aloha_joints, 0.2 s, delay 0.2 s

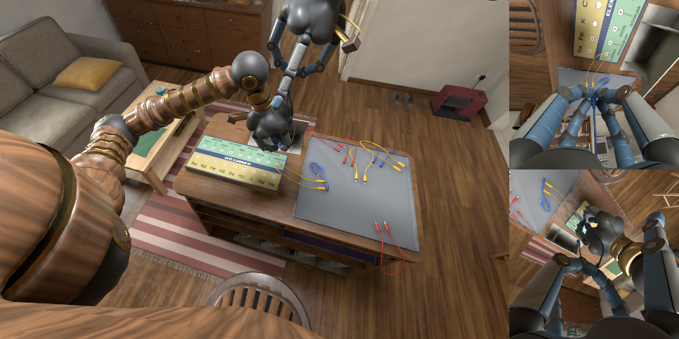R joints 22 104 -74 100 109 -88 -9, 598 97 502, 0 26 -97, -1 97 26, 0, tips 0 -7 164, 124 0 174, 0 8 164, -129 0 171. L joints 49 64 -77 130 71 -98 -50, 570 94 270, 17 -28 -94, 55 82 -14, 16, tips 0 15 179, 16 0 179, 1 -20 180, -18 1 180. Torso joints 379. Base. Camera 105 24 811, 52 17 -83, 31 -95 0
[0.858, 1.109, -1.342, 2.265, 1.234, -1.706, -0.868, 0.08, 0.000, 0.015, 0.179, 0.016, 0.000, 0.179, 0.001, -0.020, 0.180, -0.018, 0.001, 0.180, 0.389, 1.810, -1.289, 1.747, 1.900, -1.535, -0.154, 0.00, 0.000, -0.007, 0.164, 0.124, 0.000, 0.174, 0.000, 0.008, 0.164, -0.129, 0.000, 0.171, 0.379, 0.000, 0.000, 0.000]

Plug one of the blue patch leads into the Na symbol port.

[0.858, 1.109, -1.342, 2.265, 1.234, -1.706, -0.869, 0.05, 0.000, 0.008, 0.179, 0.008, 0.000, 0.179, 0.000, -0.021, 0.178, -0.019, 0.000, 0.179, 0.389, 1.810, -1.289, 1.747, 1.900, -1.535, -0.154, 0.00, 0.000, 0.000, 0.158, 0.128, 0.000, 0.171, 0.000, -0.003, 0.156, -0.129, 0.000, 0.171, 0.379, 0.000, 0.000, 0.000]
